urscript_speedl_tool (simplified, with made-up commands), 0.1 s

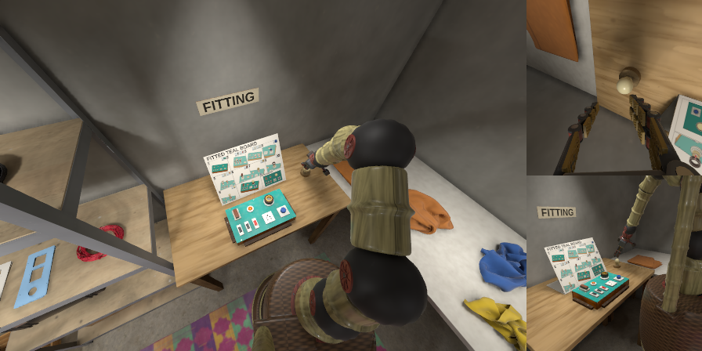R 272 770 676, 8 78 63, -75 46 -47, 63. Base. Camera 914, 0 80 60, 100 0 0

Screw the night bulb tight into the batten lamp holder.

speedl(in_tool([0.000, 0.000, 0.000, 0.00, 0.00, 0.00]), a=5)
rq_move(134)
set_base([0.000, 0.000, 0.00])
